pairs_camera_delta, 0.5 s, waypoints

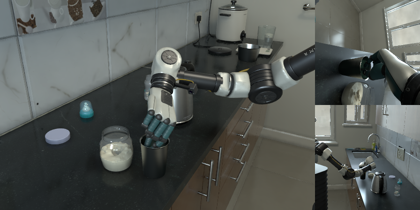R -19 98 729, -47 87 13, 35 33 -88, 0, tips 15 36 125, 21 58 126, 7 45 62, -10 43 56, -22 41 51. Camera 488, 1 -91 -42

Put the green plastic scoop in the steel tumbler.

position x=+4 y=-23 z=-8 rotation rx=+0.0 ry=+0.0 rz=-0.1 grip=+1 thumb thumb_x=+0 thumb_y=+0 thumb_z=+0 index index_x=-1 index_y=+0 index_z=+0 middle middle_x=+0 middle_y=+0 middle_z=+1 ring ring_x=+0 ring_y=+0 ring_z=+0 little little_x=+1 little_y=+0 little_z=+1
